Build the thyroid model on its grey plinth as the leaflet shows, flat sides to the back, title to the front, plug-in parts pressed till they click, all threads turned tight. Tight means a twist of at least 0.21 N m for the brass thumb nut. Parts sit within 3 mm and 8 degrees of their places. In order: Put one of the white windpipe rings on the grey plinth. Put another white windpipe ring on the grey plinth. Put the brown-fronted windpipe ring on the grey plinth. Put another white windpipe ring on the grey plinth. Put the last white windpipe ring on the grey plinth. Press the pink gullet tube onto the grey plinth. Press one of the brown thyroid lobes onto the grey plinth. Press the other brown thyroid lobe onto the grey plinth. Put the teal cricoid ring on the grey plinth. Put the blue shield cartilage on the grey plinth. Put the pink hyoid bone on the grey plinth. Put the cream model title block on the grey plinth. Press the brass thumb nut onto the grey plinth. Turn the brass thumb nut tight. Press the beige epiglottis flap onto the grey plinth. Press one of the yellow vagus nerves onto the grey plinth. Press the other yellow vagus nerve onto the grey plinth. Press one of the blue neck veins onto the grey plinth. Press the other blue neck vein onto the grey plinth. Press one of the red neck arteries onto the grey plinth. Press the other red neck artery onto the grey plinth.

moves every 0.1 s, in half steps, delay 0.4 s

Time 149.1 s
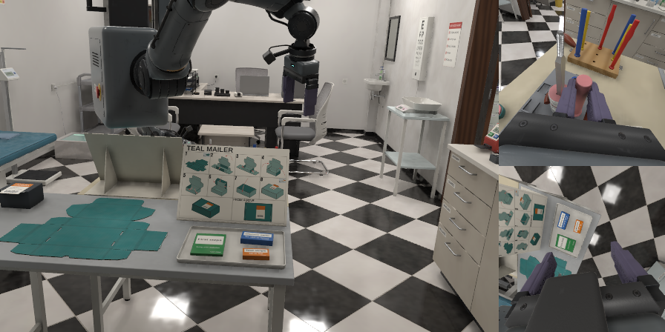C516 R534541541503597523544519412094e479471470 L457637761590540519520500402022e366546718

L501518502
L503520501
L504518503
L503518501
L502516499503498501500
L501506502
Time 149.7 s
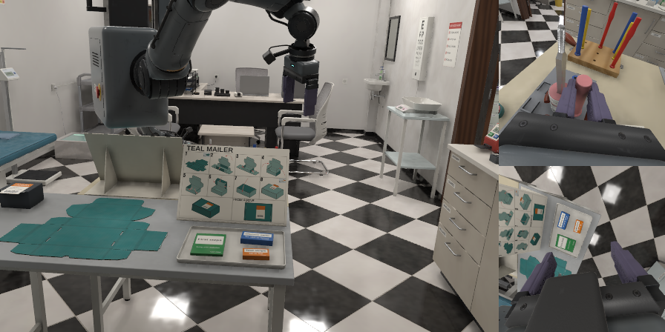C516 R534541541503597523544519412094e479471470 L457639761590540518520500402022e366548718

L498496501
hold
L501494502
hold
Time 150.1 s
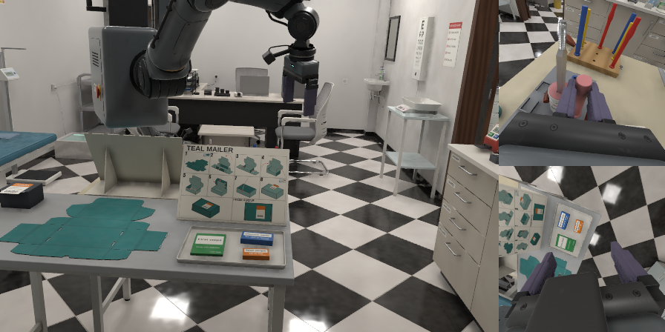C516 R534541542503597523544519412094e479471470 L457639761591538518519499402022e367549717

hold
L501492502
L499490503
hold
